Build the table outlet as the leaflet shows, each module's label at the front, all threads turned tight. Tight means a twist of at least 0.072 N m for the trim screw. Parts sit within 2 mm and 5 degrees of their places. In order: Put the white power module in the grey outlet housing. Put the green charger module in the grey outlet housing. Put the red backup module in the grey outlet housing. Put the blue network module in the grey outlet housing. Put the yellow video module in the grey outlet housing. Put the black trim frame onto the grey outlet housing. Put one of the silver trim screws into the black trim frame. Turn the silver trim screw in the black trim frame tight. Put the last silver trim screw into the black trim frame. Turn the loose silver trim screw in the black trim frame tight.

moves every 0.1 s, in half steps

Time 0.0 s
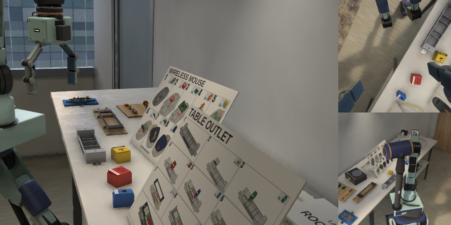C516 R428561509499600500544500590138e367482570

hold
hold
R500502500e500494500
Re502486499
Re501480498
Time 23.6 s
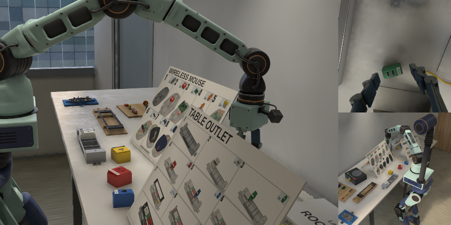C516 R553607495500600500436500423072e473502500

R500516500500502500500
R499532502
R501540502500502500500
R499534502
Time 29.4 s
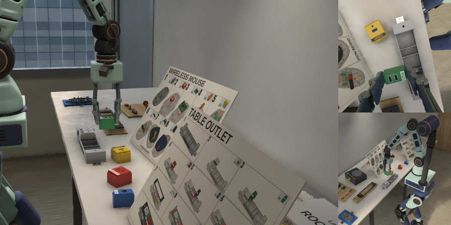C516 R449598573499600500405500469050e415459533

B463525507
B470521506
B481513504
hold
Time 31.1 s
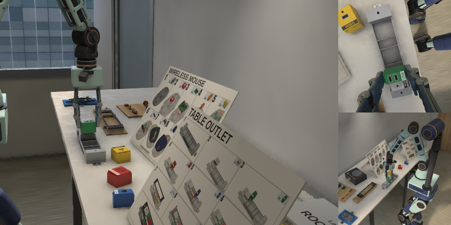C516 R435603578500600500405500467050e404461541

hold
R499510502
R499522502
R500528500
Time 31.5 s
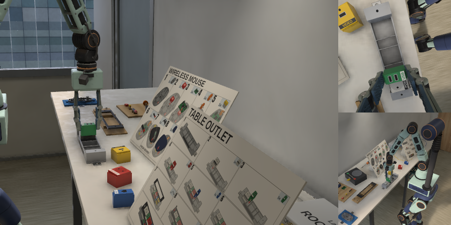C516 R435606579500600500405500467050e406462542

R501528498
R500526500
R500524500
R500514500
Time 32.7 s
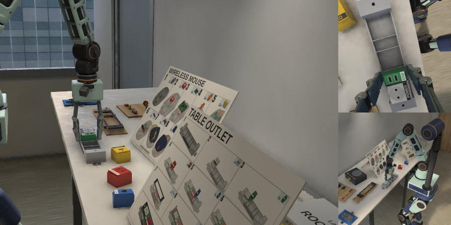C516 R435615579500600500406500467065e412466547

hold
hold
hold
R500472500
R500442500500500500504
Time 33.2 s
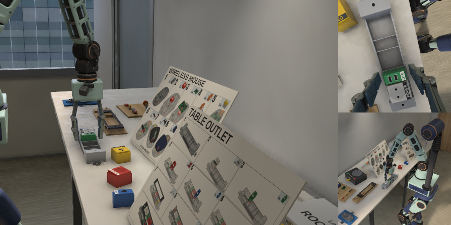C516 R435613579500600500405500468068e411465546

R505426489500498500500
R514428475500496500500
R528452442500490500500
R544480411499484502500
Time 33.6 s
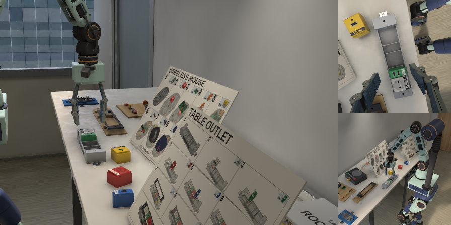C516 R438599575501600500406501465072e400459536

R550498396499482502500
R553502393500480500500
R551502392498480499500
R551502394498482499500
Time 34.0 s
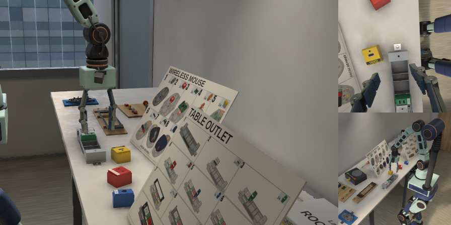C516 R449599552500600501412500452072e402459526

R553502395498482499500
R551502394498482499500
R551502392498480499500
R551504394498480499500
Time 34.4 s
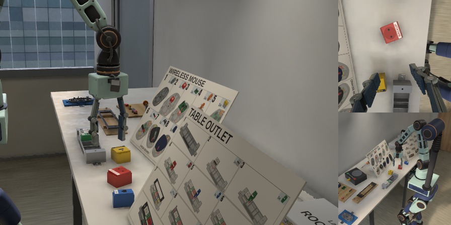C516 R461599527499600501421500439072e407461517

R546512401498482499500
R542522415499484498500
R527536445499490498500
R511544476
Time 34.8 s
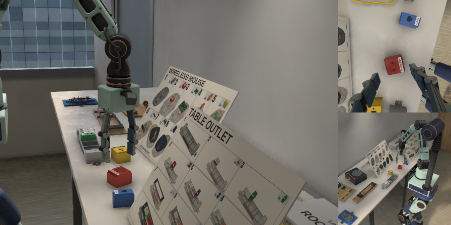C516 R470604509499600501428500430072e414466507

R504530495
hold
R498500501498500499500
hold
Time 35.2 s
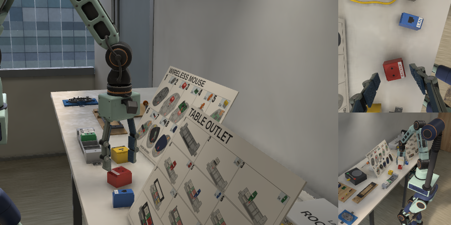C516 R470608508500600500428500430072e417468507

hold
hold
hold
R499516502500504500500
R499534502500508500500
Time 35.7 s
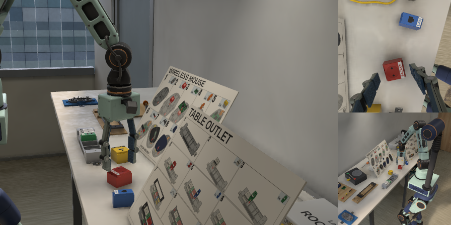C516 R470608508500600500428500431072e418469507

R499540502500506500500
R499532502
R500518500
R500506500
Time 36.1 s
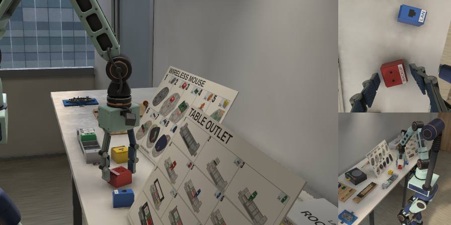C516 R470616509500600500426500433072e423472506

hold
R500500500500502500460
R500500500500502500460
R500500500500500500460
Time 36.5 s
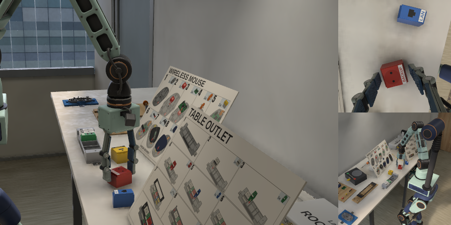C516 R470616509500600500425500434062e423472506

R500500500500500500460
R500500500500500500460
R500500500500500500490
R500500500500500500490
R500500500500500500490
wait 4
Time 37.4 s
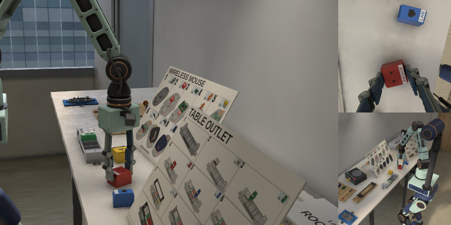C516 R470616509500600500425500434050e423472506

R500470500
R499438502
R495418509
R489418524500502500500
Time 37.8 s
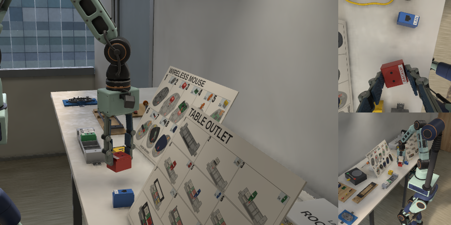C516 R470602510500600500425500434050e415466508

R472444558500510500500
R454476591501518502500
R447496607501520502500
R446500609502520501500
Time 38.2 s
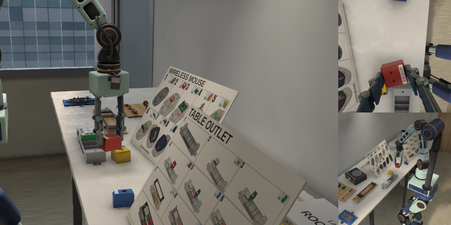C516 R460597529500600500417500444050e405460517

R446502611502520501500
R444502611502520501500
R446502611502520501500
R444502611501520502500
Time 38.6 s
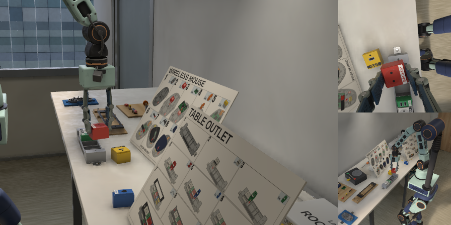C516 R449597550501600499411500455050e400458527

R447504605501518502500
R453512594502518501500
R466526565502512501500
R483534535
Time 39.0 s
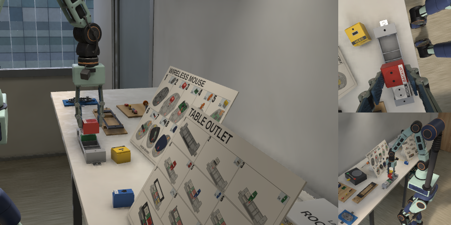C516 R438601570500600499406500466050e401459535

R494526513502502501500
hold
hold
hold
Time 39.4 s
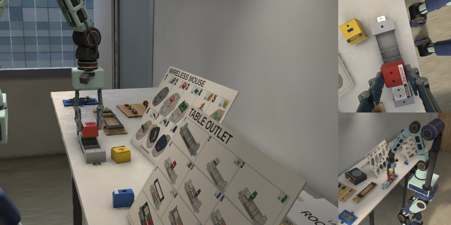C516 R438603571500600500406500467050e404460537

hold
hold
R502500501
hold
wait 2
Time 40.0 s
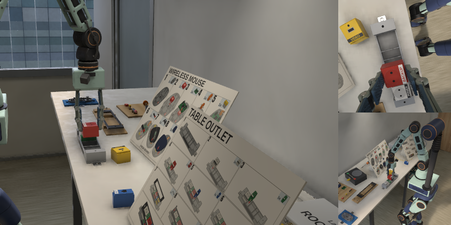C516 R438604571500600500406500467050e404460537

R501510498
R501522498
R501528498
R501526498
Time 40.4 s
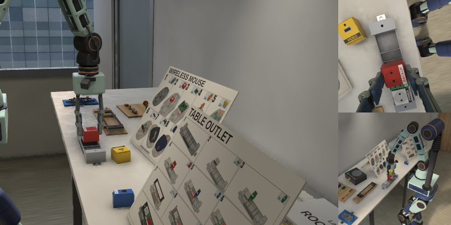C516 R438608571500600500406500467050e407462538

R500526500
R500524500
hold
R501504498500500500500
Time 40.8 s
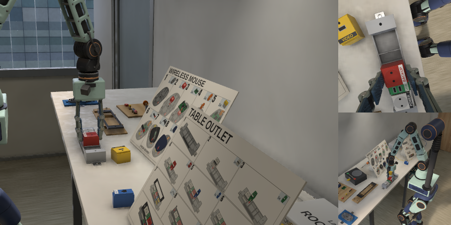C516 R438612571500600500406500467050e411464541

hold
hold
R500508500
R501516498
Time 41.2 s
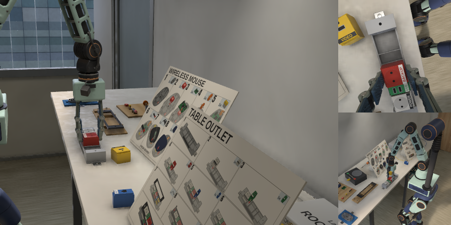C516 R438613571500600500406500467050e412465541

R501516498
R501508498500500500518
hold
hold
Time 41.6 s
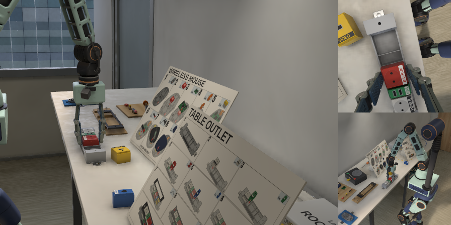C516 R438615570500600500406500467063e413466542

hold
hold
hold
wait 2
R499470502
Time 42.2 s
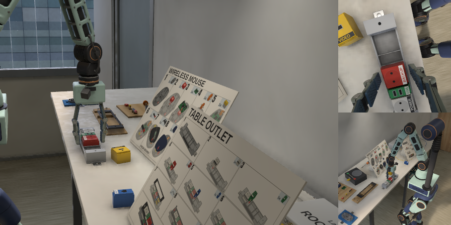C516 R438614571500600500406500467068e413466542

R502438499500500500504
R507422483
R515428463500502500500
R530454430
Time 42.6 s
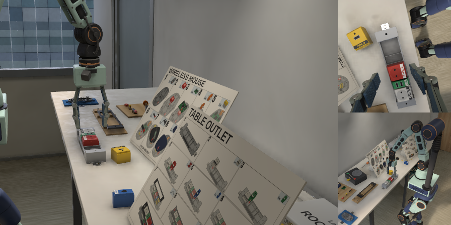C516 R441599565501600500405501468072e401459533

R539484397499504502500
R546502382499504502500
R548502383500504500500
R548502383498504499500
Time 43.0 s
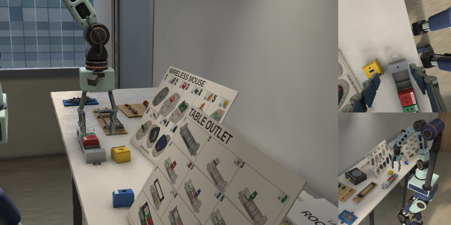C516 R451598541500600501404500470072e401458524

R546502382498504499500
R546502380498504499500
R546502382498504499500
R546502382
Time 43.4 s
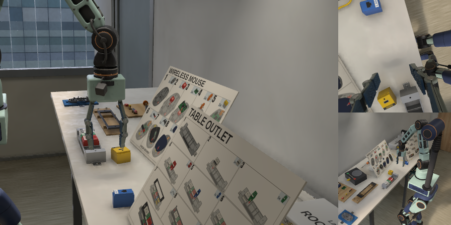C516 R460599518500600501404500473072e405460515

R546502382498504499500
R546502382
R547504385496504499500
R545510390496504499500
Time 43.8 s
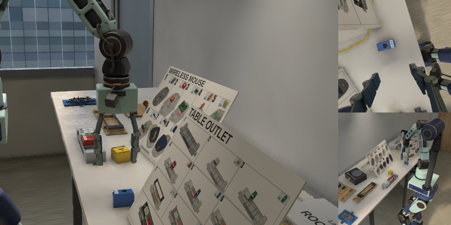C516 R472599490500600500403500476072e412465504

R541518399498504499500
R525536432e536532469
R511546470e532528484
R504532495
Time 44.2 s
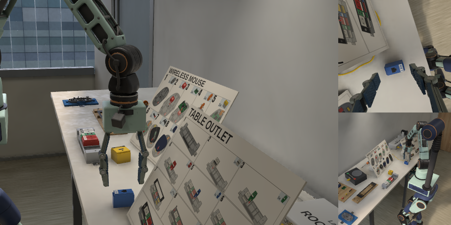C516 R477607478499600501403499477072e419473496

hold
R500500500
hold
R499504502
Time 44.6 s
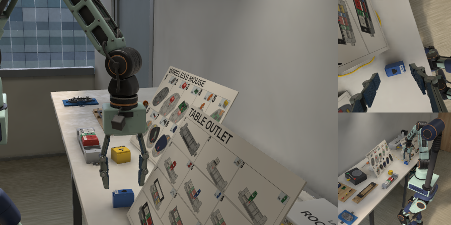C516 R477607478500600500403500477072e420473496

R499518502
R498532501500498500500
R500536500
R500532500
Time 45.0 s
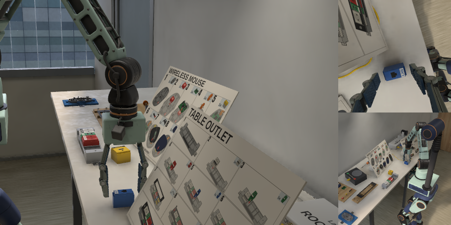C516 R477613478500600500403500476072e423476495

R500518500
hold
hold
R500500500500500500460
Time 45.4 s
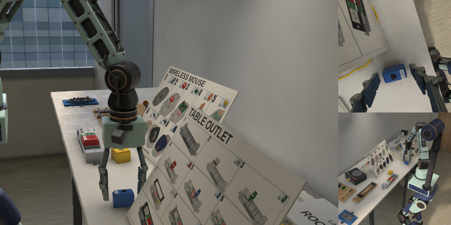C516 R476615478500600500403500476072e424477494

R500502500500500500460
R500500500500500500460
R500500500500500500460
R500500500500500500460
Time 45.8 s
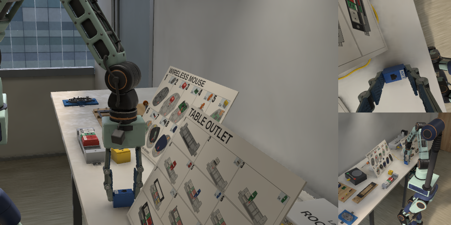C516 R476616478500600500403500476050e424477494

R500500500500500500490
R500500500500500500490
R500500500500500500490
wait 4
R502470501
R501440502
R496422507
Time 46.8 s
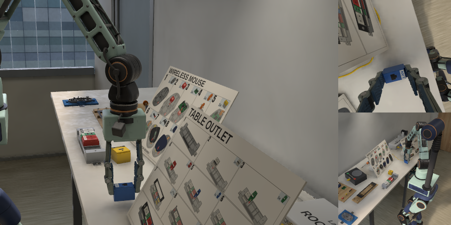C516 R477611478500600500403500476050e421474496

R492422519
R480444552
R466472586500498500500
R458492604500496500500
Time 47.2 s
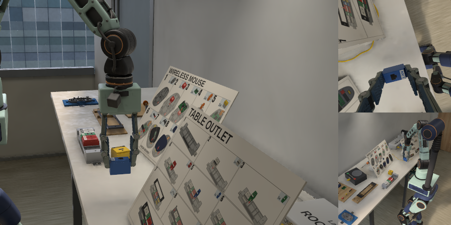C516 R472597489501600500403501476050e411465504

R455498610501496502500
R456502610501496502500
R457502608502496501500
R455502610502496501500
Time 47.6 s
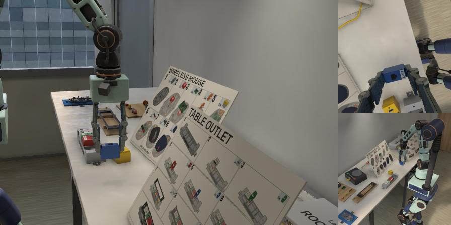C516 R462597512500600499404500473050e405461514

R455500610502496501500
R456500610
R457502610502496501500
R456502610
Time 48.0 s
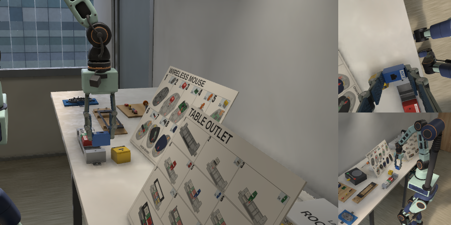C516 R452597536501600499405500470050e400458523

R457502608502496501500
R459504602501496502500
R464510592
R475524561504498501500
